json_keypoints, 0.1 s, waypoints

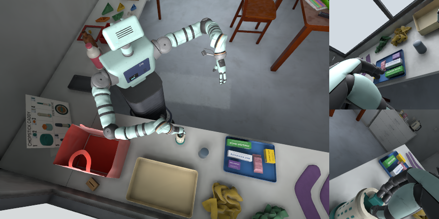R 544 -12 188, 1 3 -100, 64 77 3, 16, tips 13 24 105, 18 52 105, 3 53 105. L 461 343 394, 1 0 -100, -96 29 0, 81, tips 13 10 103, 18 -89 104, 3 -89 105. Base. Camera 766 -199 1183, -38 19 -91, 59 80 -7
{"right": {"points": [542.2, -15.7, 307.5, 532.2, -25.9, 187.0, 555.3, 2.0, 188.2], "thumb": [13.1, 23.7, 104.8], "index": [17.8, 52.3, 105.0], "middle": [3.5, 52.8, 104.7]}, "left": {"points": [460.4, 342.7, 514.0, 413.0, 357.8, 393.8, 509.2, 328.3, 394.3], "thumb": [12.7, 10.3, 103.3], "index": [17.8, -89.0, 104.3], "middle": [3.5, -89.5, 105.3]}, "base": [0.0, 0.0, 0.000]}

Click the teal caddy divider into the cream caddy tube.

{"right": {"points": [544.2, -16.5, 305.3, 532.4, -29.1, 184.8, 558.9, 3.1, 186.0], "thumb": [13.2, 23.5, 104.8], "index": [17.9, 57.6, 107.2], "middle": [3.5, 58.6, 106.4]}, "left": {"points": [463.5, 342.3, 513.7, 415.7, 357.6, 393.6, 511.9, 328.1, 393.8]}, "base": [0.1, 1.0, -0.001]}
